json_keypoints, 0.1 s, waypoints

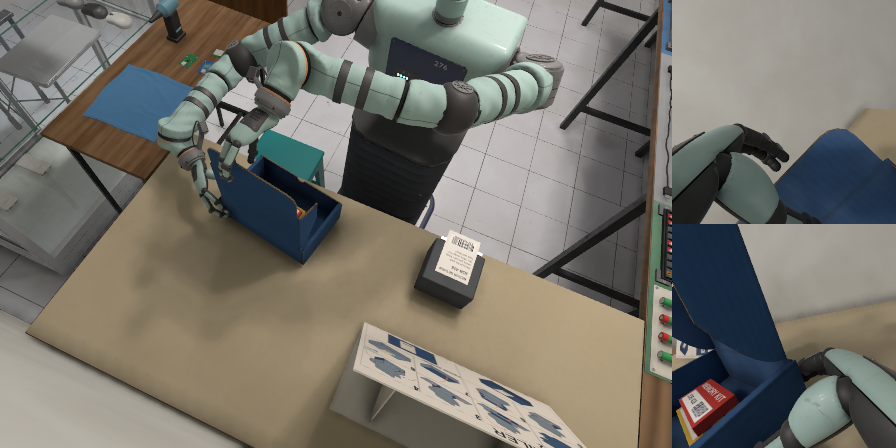R 550 -271 43, -27 87 -41, 96 30 1, 81, tips 12 -11 103, 17 89 104, 3 89 105. L 596 -189 277, 37 -3 -93, -93 7 -37, 59, tips 12 -3 105, 18 -75 105, 3 -74 105. Base. Camera 928 129 905, -45 -15 -88, -47 88 9
{"right": {"points": [581.8, -375.3, 91.9, 501.7, -285.4, 42.7, 597.8, -255.7, 43.3], "thumb": [12.4, -10.7, 103.1], "index": [17.4, 88.9, 104.3], "middle": [3.0, 89.1, 105.5]}, "left": {"points": [552.1, -186.2, 388.6, 559.3, -186.6, 262.4, 632.6, -192.3, 291.3], "thumb": [12.5, -2.9, 104.7], "index": [17.5, -74.7, 105.4], "middle": [3.2, -74.1, 105.1]}, "base": [0.0, 0.0, 0.000]}

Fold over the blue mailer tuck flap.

{"right": {"points": [582.6, -375.0, 92.9, 502.0, -285.9, 43.4, 597.2, -255.8, 43.0], "thumb": [12.4, -10.8, 103.4], "index": [17.5, 89.3, 104.4], "middle": [3.1, 89.3, 105.5]}, "left": {"points": [553.4, -186.7, 384.3, 562.7, -187.3, 259.1, 631.4, -192.6, 286.0], "thumb": [12.4, -5.6, 104.7], "index": [17.6, -71.9, 105.5], "middle": [3.2, -70.7, 105.1]}}
